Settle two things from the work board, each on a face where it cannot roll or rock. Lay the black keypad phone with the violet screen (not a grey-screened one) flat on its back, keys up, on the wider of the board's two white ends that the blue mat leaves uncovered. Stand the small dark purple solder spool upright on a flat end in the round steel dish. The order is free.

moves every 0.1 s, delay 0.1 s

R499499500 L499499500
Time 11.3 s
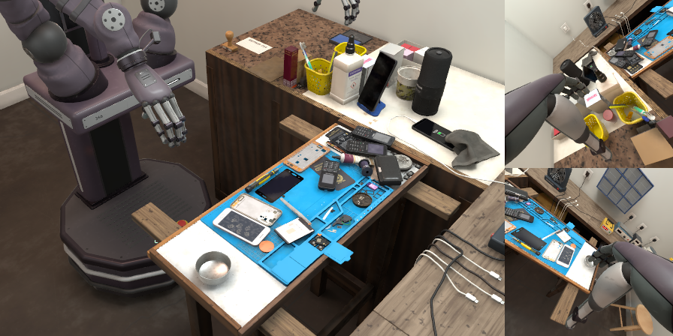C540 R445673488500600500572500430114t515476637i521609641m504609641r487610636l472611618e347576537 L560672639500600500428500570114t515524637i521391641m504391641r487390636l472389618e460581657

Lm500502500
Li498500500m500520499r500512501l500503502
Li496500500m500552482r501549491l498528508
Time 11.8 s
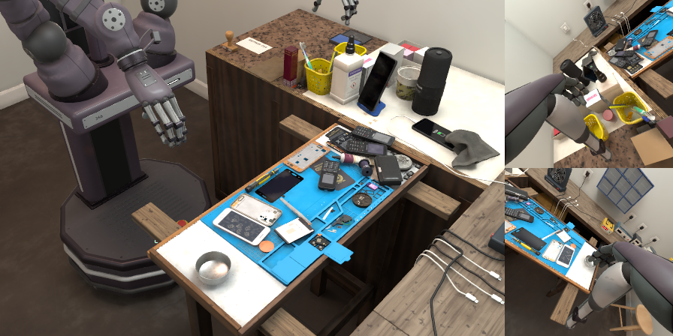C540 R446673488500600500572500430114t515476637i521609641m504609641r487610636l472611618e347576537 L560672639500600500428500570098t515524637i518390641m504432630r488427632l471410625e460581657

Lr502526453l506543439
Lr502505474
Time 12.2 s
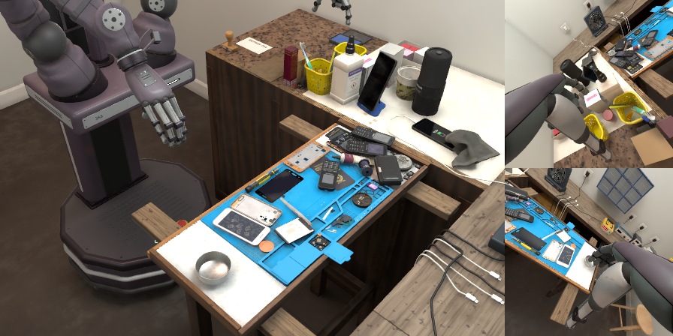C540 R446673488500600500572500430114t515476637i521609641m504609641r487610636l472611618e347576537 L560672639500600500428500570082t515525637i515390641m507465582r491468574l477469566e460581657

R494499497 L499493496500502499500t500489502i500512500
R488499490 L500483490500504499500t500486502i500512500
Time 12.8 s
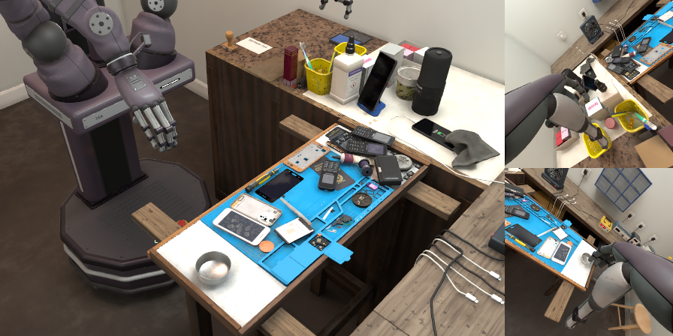C540 R440672482500600500572500430114t515476637i521609641m504609641r487610636l472611618e345576537 L561664632501600501435500576053t515506643i515410641m507465580r491468570l477469563e460580656

R464498465 L509485434501516498500t500496498i500511500
R464498465 L510492431501516498500t500491499i500505500
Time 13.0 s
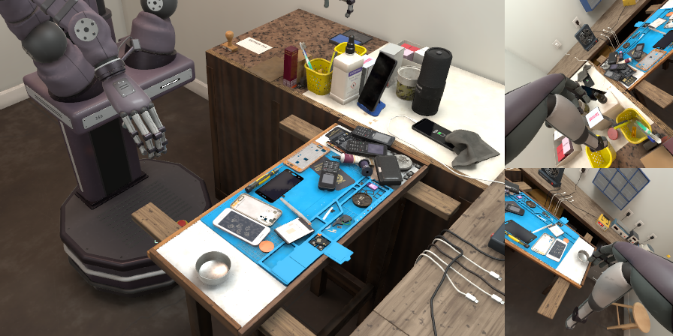C540 R434672477500600500572500430114t515476637i521609641m504609641r487610636l472611618e343576538 L563660622502600502442500581050t515507640i515417641m507465580r491468570l477469563e461581655

R464498465 L510497430501516497500t500489500i500504500
R464499465 L510501430501515497500t500499500
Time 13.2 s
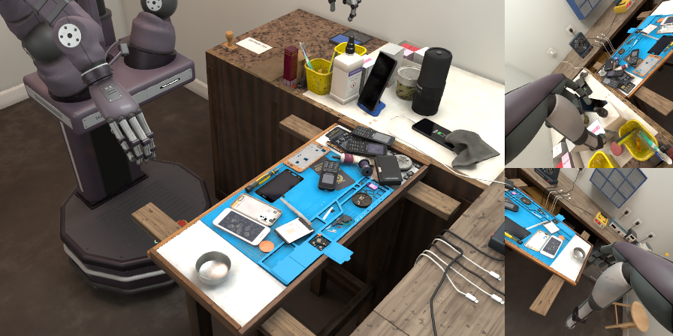C540 R429672471500600500572500430114t515476637i521609641m504609641r487610636l472611618e342576538 L565659612503600502449500586041t515500640i515421641m507465580r491468570l477469563e465582653

R463498465 L509508432501515497500t500492501i501514498m500500498r500500498l500499498
R464498465 L509517434501516497500t500498500i500501500m500499500r500500499l501500500
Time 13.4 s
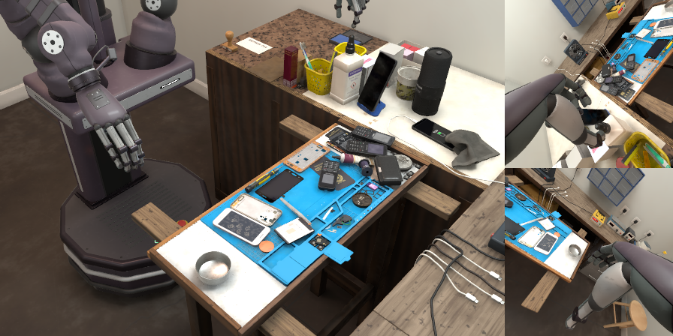C540 R422672464500600500572500430114t515476637i521609641m504609641r487610636l472611618e341576538 L567660598505600503458500591036t515497640i515426640m507465580r491468570l477468562e471585648

R464498465 L509526436501516497500i500497500m500500501l500500501
R464498466 L509534439501516497500t500500499i500496500m500500501r500500501l500500501
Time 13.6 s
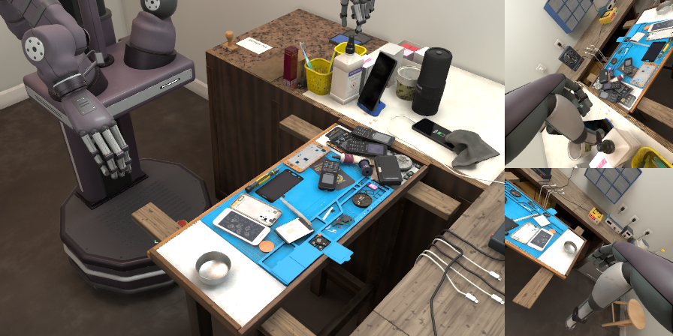C540 R418672460500600500572500430114t515476637i521609641m504609641r487610636l472611618e341576538 L568662590506600503464499593032t515494640i515428640m507465579r491468569l478468562e474587646

R465499466 L508538441501516498500i500498500
R466499468 L508540443501515498500t500499500
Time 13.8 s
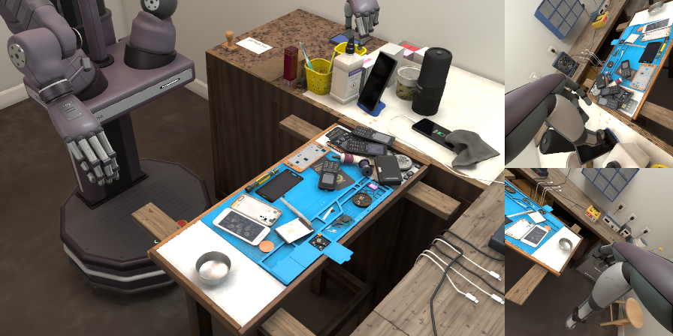C540 R413672455500600500571500430114t515476637i521609641m504609641r487610636l472611618e341577537 L570668581508600503472499596034t515494640i515425640m507465580r491468570l478468563e479590642

R470499472 L508541444501515498500
R475498476 L508542444501515497500
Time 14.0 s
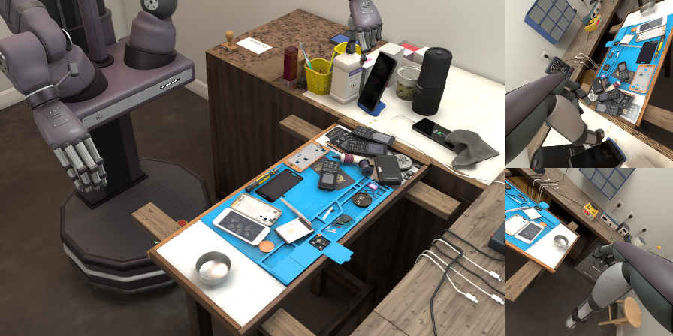C540 R408672449500600500572500430114t515476637i521609641m504609641r487610636l472611618e341577536 L572674572509600503480498598034t515494640i515424640m507465580r491468570l478468563e485595637

R482498484 L507542444501515497500
L508542444501516497500
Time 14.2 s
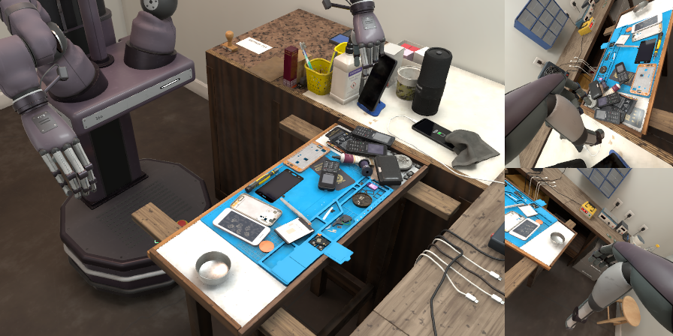C540 R404672446500600500572500430114t515476637i521609641m504609641r487610636l472611618e342578535 L573681563510599503489498599034t515494640i515424640m507465580r491468570l478468563e490600632

R495499496 L508542444501516497500
L508542445501516497500
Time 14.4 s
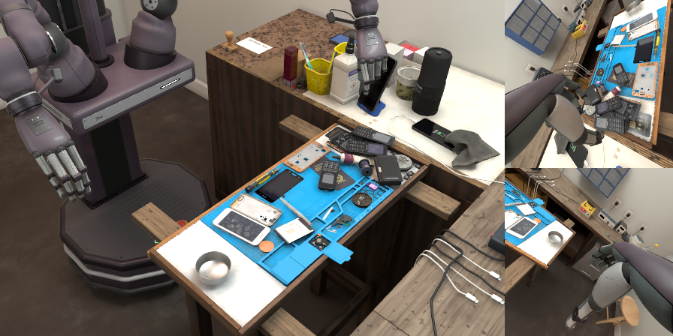C540 R403672444500600500572500430114t515476637i521609641m504609641r487610636l472611618e342578534 L575687554512599503497497600034t515494640i515424640m507465580r491468570l478468563e494607626

L507544450501515497500
L505546457501515498500
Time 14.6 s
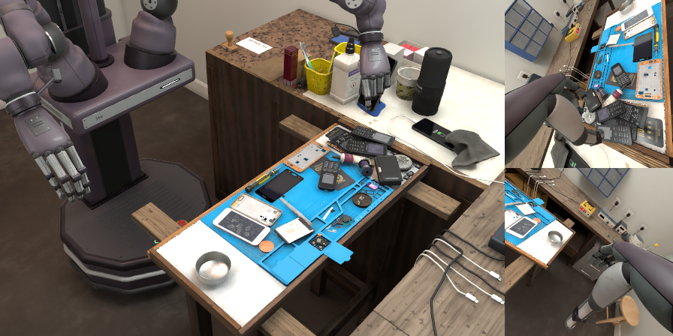C540 R402672444500600500572500430114t515476637i521609641m504609641r487610636l472611618e342578534 L577694545513599503506496600034t515494640i515424640m507465580r491468570l478468563e498615620

L504545470501513498500
L502540481500511498500
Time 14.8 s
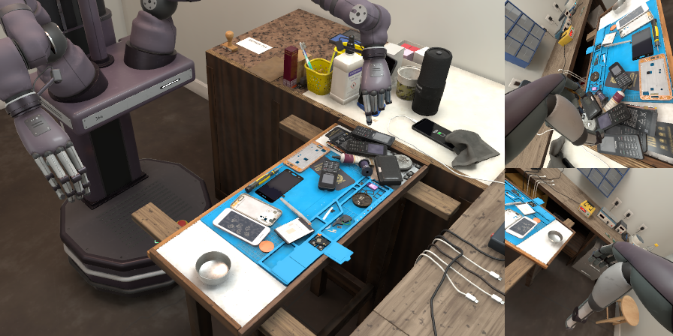C540 R402672444500600500572500430114t515476637i521609641m504609641r487610636l472611618e342578534 L578701538515599502514495599034t515494640i515424640m507465580r491468570l478468563e501624613

L501528491500507498500
L500516497
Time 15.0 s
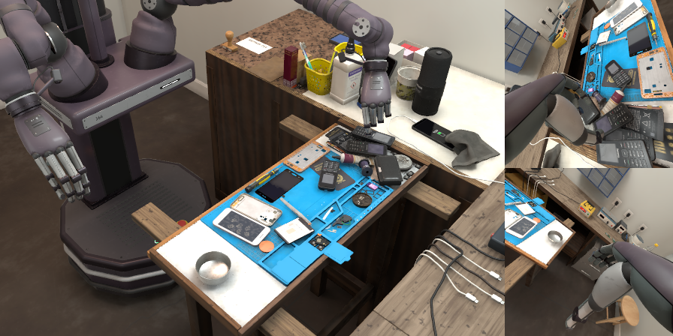C540 R402672444500600500572500430114t515476637i521609641m504609641r487610636l472611618e342578534 L578709535516599502520495598034t515494640i515424640m507465580r491468570l478468563e503633607

hold
hold
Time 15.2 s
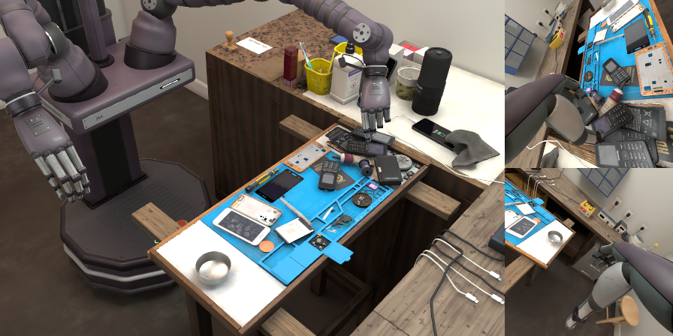C540 R402672444500600500572500430114t515476637i521609641m504609641r487610636l472611618e342578534 L578710535516599502522495598034t515494640i515424640m507465580r491468570l478468563e503634607

hold
hold
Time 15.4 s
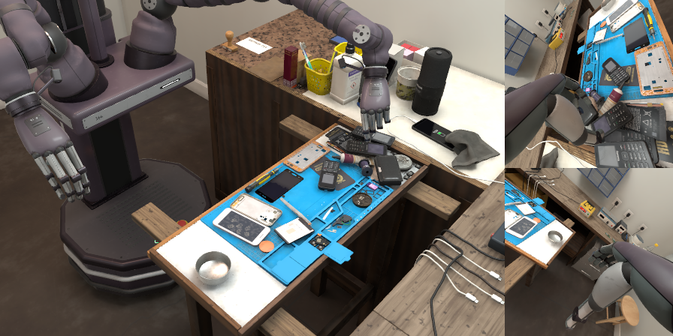C540 R402672444500600500572500430114t515476637i521609641m504609641r487610636l472611618e342578534 L578711535516599502522495597034t515494640i515424640m507465580r491468570l478468563e503634607

hold
hold
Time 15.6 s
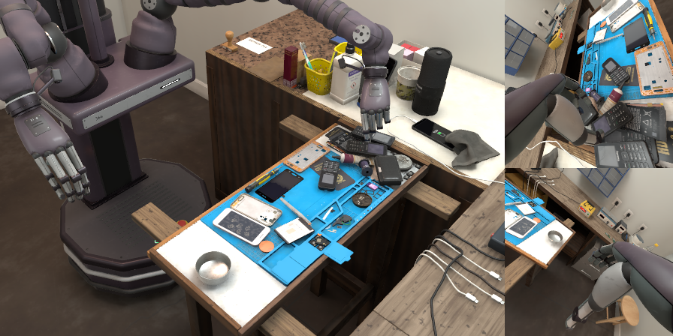C540 R402672444500600500572500430114t515476637i521609641m504609641r487610636l472611618e342578534 L578711535517599502522495597034t515494640i515424640m507465580r491468570l478468563e503634607

R499499501 L499498501
R499499502
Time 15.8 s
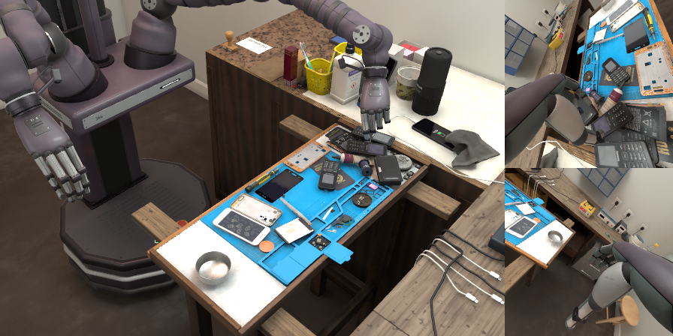C540 R402672444500600500572500430114t515476637i521609641m504609641r487610636l472611618e342578534 L578711535516599502522495597034t515494640i515424640m507465580r491468570l478468563e503634607

hold
L498498501
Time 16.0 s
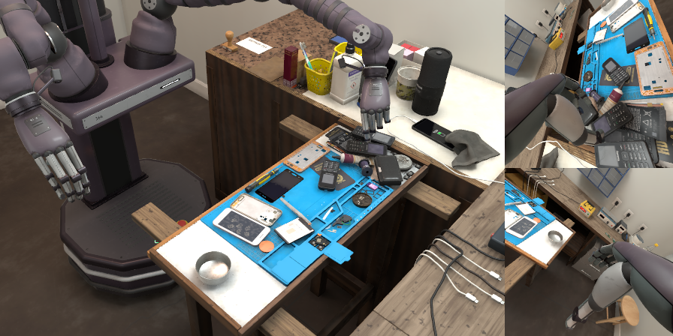C540 R402672444500600500572500430114t515476637i521609641m504609641r487610636l472611618e342578534 L578710535517599502522495597034t515494640i515424640m507465580r491468570l478468563e503634607

R499499501
hold
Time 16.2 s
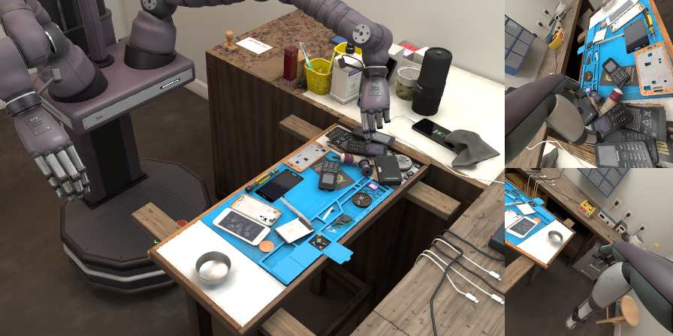C540 R402672444500600500572500430114t515476637i521609641m504609641r487610636l472611618e342578534 L578710535517599502522495597034t515494640i515424640m507465580r491468570l478468563e503634607

L499499501
hold
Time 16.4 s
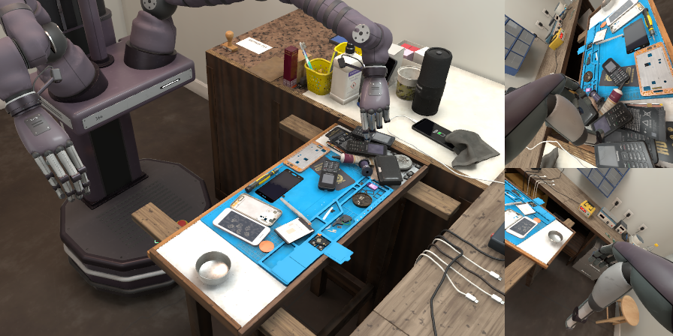C540 R402672444500600500572500430114t515476637i521609641m504609641r487610636l472611618e342578534 L578710535517599502522495597034t515494640i515424640m507465580r491468570l478468563e503634607

L501505502
L503515503499500501500
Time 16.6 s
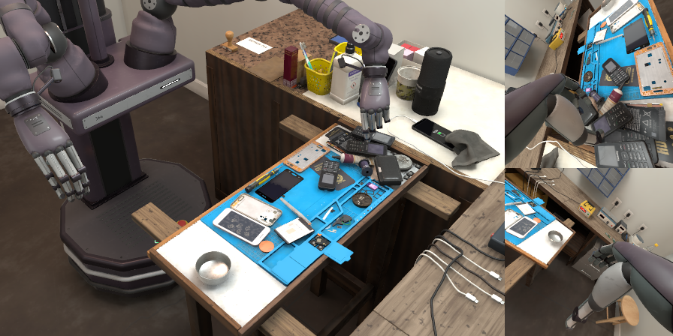C540 R402672444500600500572500430114t515476637i521609641m504609641r487610636l472611618e342578534 L578710535517599502522495598034t515494640i515424640m507465580r491468570l478468563e503634607

L504525504499499502500
L505530505499499502500
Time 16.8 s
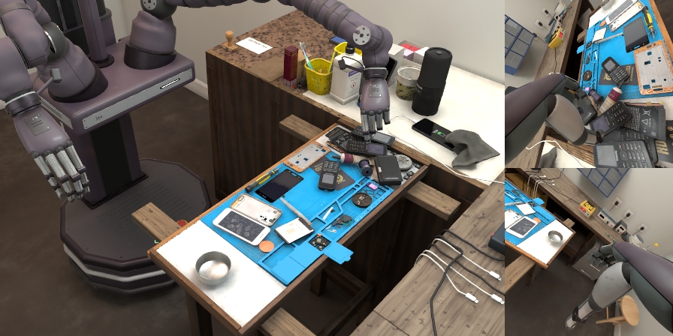C540 R402671444500600500572500430114t515476637i521609641m504609641r487610636l472611618e342578534 L579713535516599501522495598034t515494640i515424640m507465580r491468570l478468563e503635607

L504529504
L502526504
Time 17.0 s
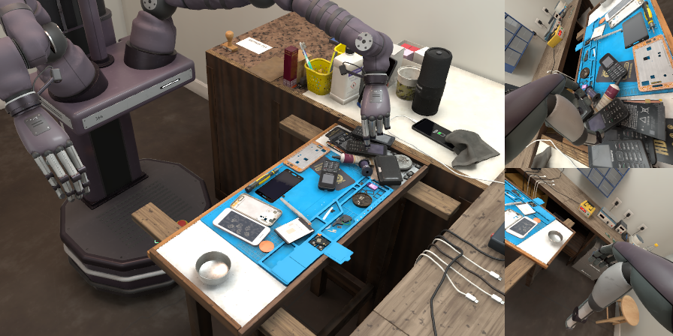C540 R402672444500600500572500430114t515476637i521609641m504609641r487610636l472611618e342578534 L580718536515599501521496598034t515494640i515424640m507465580r491468570l478468563e504639606

L501521503
L500517503
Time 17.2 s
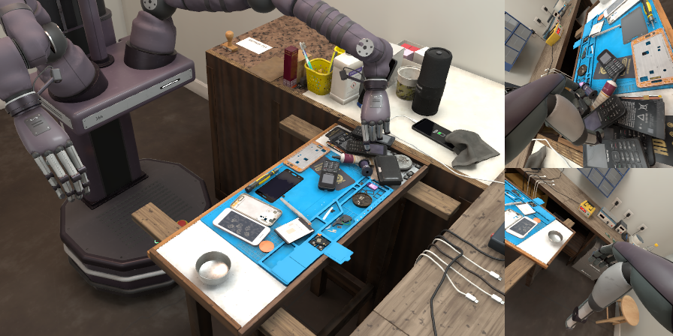C540 R402672444500600500572500430114t515476637i521609641m504609641r487610636l472611618e342578534 L580722536514599501521496598034t515494640i515424640m507465580r491468570l478468563e505642606

L500511502
hold
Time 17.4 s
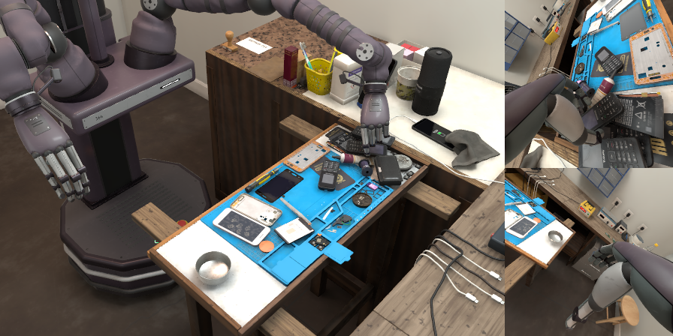C540 R402672444500600500572500430114t515476637i521609641m504609641r487610636l472611618e342578534 L580725537514599501521496598034t515494640i515424640m507465580r491468570l478468563e505644606

hold
Lt500499500i500501500
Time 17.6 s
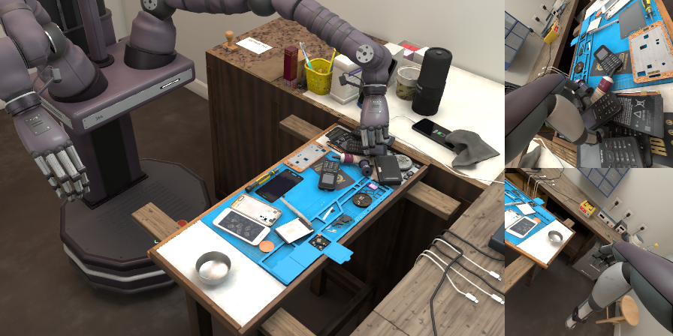C540 R402672444500600500572500430114t515476637i521609641m504609641r487610636l472611618e342578534 L580726537515599501521496598034t515494640i515424640m507465580r491468570l478468563e505645606

Lt500495500i500504500
hold
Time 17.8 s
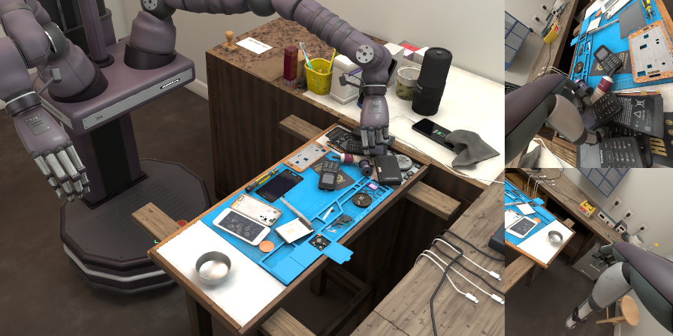C540 R402672444500600500572500430114t515476637i521609641m504609641r487610636l472611618e342578534 L580726537515599501521496598033t515493640i515424640m507465580r491468570l478468563e505645606

Li500504500
Li500504500
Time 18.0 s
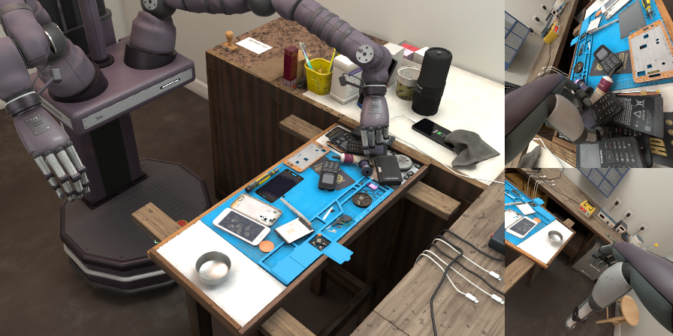C540 R402672444500600500572500430114t515476637i521609641m504609641r487610636l472611618e342578534 L580726537515599501521496598028t515490640i515427640m507465580r491468570l478468563e505645606

Lt500501500i500502500
Lt500495500i500506499m500500497r500500498l500500498
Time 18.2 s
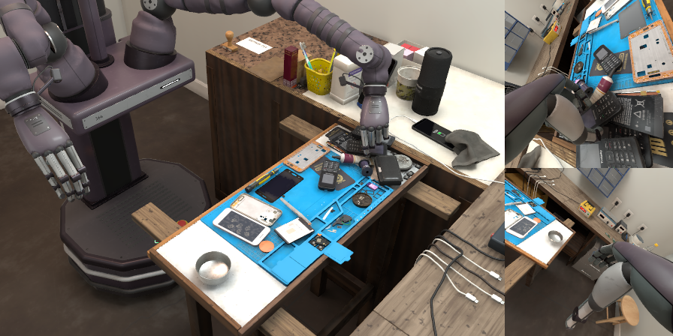C540 R402672444500600500572500430114t515476637i521609641m504609641r487610636l472611618e342578534 L580726537515599501521496598028t515490640i515428641m507465580r491468570l478468563e505645606

Lt501489499i501510498m500500496r500500496l500500497
Lt501488498i501511497m500500496l500500497
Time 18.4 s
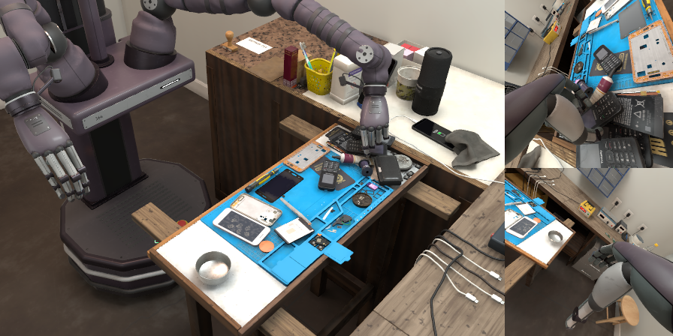C540 R402672444500600500572500430114t515476637i521609641m504609641r487610636l472611618e342578534 L580726537515599501521496598027t515489640i515429640m507465577r491468568l478468561e505645606

L499494501t500486498i501513497m500500496r500500496l500499497
L499487501i501514496m500500496r500499496l500499497
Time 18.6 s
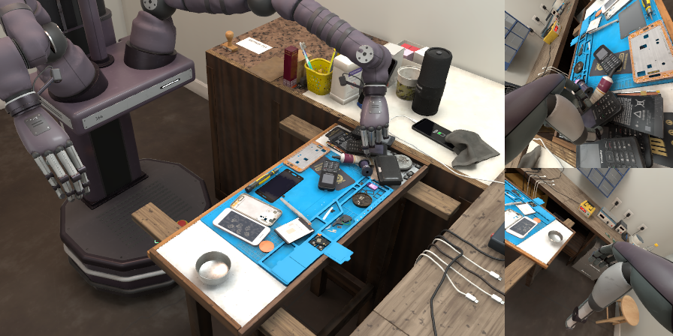C540 R402672444500600500572500430114t515476637i521609641m504609641r487610636l472611618e342578534 L580726537515599501521496598026t515488640i515429640m507465576r491468566l478468559e505645606

L499476501i501514497m500500496l500499497
L499466501m500500496r500499497l500499497
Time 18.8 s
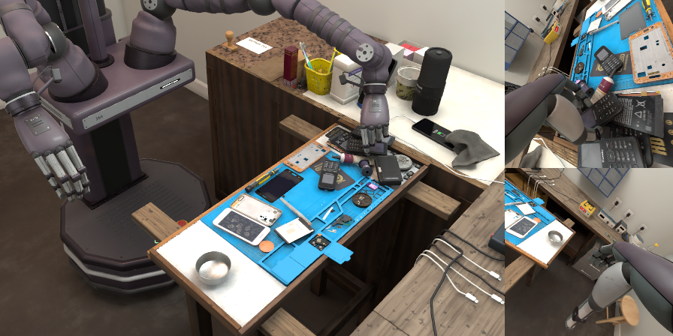C540 R402672444500600500572500430114t515476637i521609641m504609641r487610636l472611618e342578534 L580724537514599501521496598026t515488640i515429640m507465573r491467563l478467557e505644606

L499462501m500500496r500499497l500499497
L499464501
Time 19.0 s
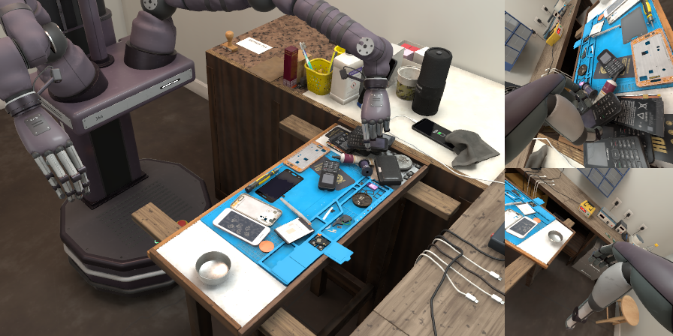C540 R402672444500600500572500430114t515476637i521609641m504609641r487610636l472611618e342578534 L580719537515599501521496598026t515488640i515430641m507465570r491466562l478466555e505641607

L498473501t501487498m500499497r500499497l500499498
hold
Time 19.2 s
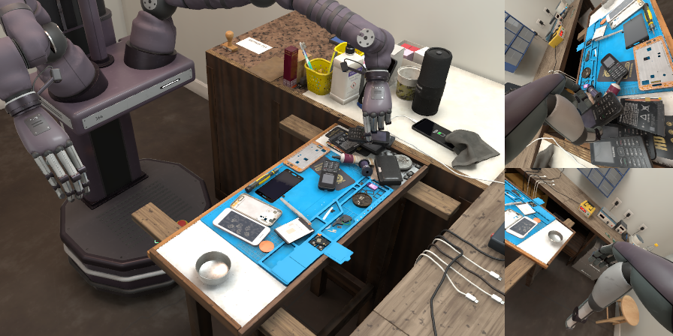C540 R402671444500600500572500430114t515476637i521609641m504609641r487610636l472611618e342578534 L580713537515599501521496598026t515488640i515430641m507465568r491466560l478466554e504638607

hold
Lm500498499r499498499l499499499
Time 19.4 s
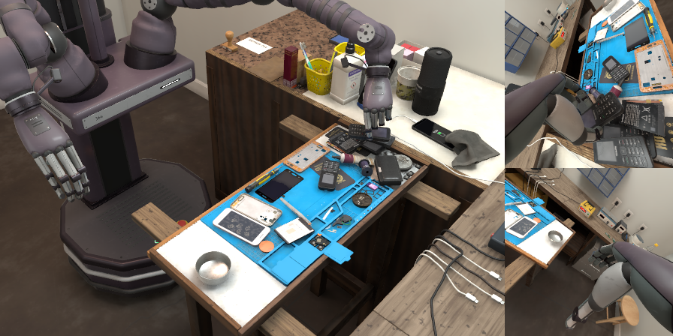C540 R402672444500600500572500430114t515476637i521609641m504609641r487610636l472611618e342578534 L580711537515599501521496598026t515488639i515430641m507464567r491465558l478465553e504637607

hold
hold
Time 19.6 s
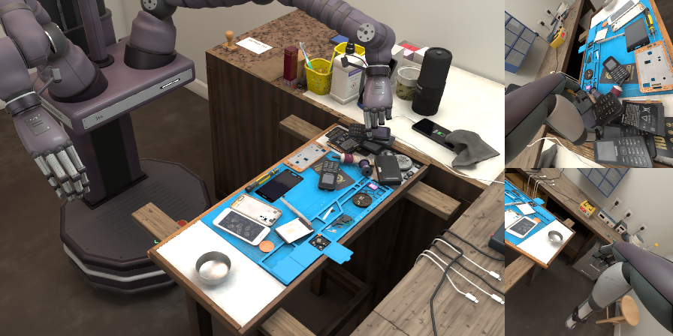C540 R402672444500600500572500430114t515476637i521609641m504609641r487610636l472611618e342578534 L580711537515599501521496598027t515488639i515430641m507463566r491464558l477465552e504636607

L490498493499499500500
L479498485499497500500
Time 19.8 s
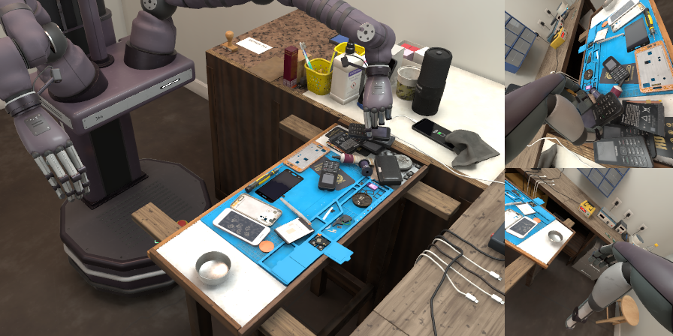C540 R402672444500600500572500430114t515476637i521609641m504609641r487610636l472611618e342578534 L580711537515599501521496598027t515488639i515430641m507462566r490463557l477464552e504636607

L464498474499496500500
L453498467498495500500
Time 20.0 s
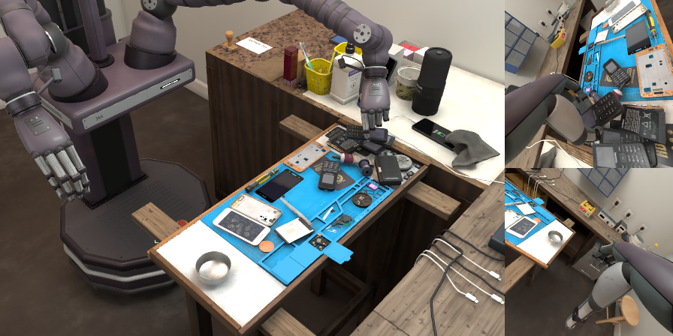C540 R402671444500600500572500430114t515476637i521609641m504609641r487610636l472611618e342578534 L575711533514599500519497598027t515488639i515430641m507462566r490463557l477464552e503632608

L445499463498494500500
L442499461498494500500
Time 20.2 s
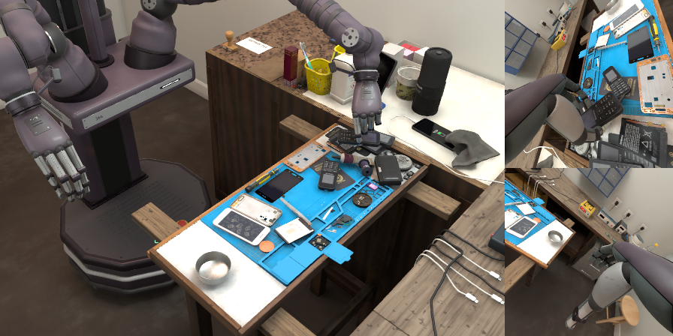C540 R402672444500600500572500430114t515476637i521609641m504609641r487610636l472611618e342578534 L570711528514599500517498599027t515488639i515430641m507462566r490463557l477464552e502629608

L441499460498493500500
L440499459498493500500
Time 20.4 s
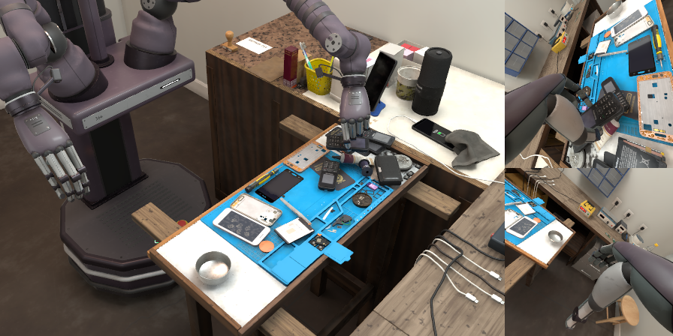C540 R402672444500600500572500430114t515476637i521609641m504609641r487610636l472611618e342578534 L558711520515599499512499599027t515488639i515430641m507462566r490463557l477464552e497620606

L440499459497493500500
L440499459497494500500
